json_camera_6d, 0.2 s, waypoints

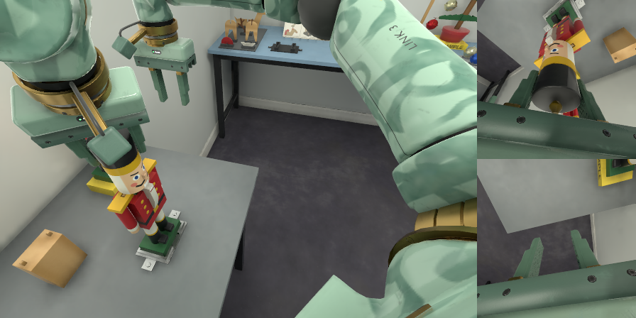R -146 -139 513, 0 70 71, -96 -19 19, 44. L -176 -13 329, -15 45 88, -90 30 -31, 54. Base. Camera 502, 0 -69 -72
{"right": {"position": [-0.146, -0.139, 0.513], "rotation": [-0.269, 0.684, -0.678, -0.963, -0.194, 0.186], "gripper": 0.044}, "left": {"position": [-0.176, -0.013, 0.329], "rotation": [0.408, 0.837, -0.364, -0.901, 0.305, -0.309], "gripper": 0.054}, "base": [0.000, 0.000, 0.000]}

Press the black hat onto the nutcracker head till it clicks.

{"right": {"position": [-0.146, -0.139, 0.514], "rotation": [-0.269, 0.684, -0.678, -0.963, -0.194, 0.186], "gripper": 0.044}, "left": {"position": [-0.175, -0.006, 0.336], "rotation": [0.409, 0.835, -0.367, -0.901, 0.307, -0.307], "gripper": 0.044}, "base": [0.000, 0.000, 0.000]}
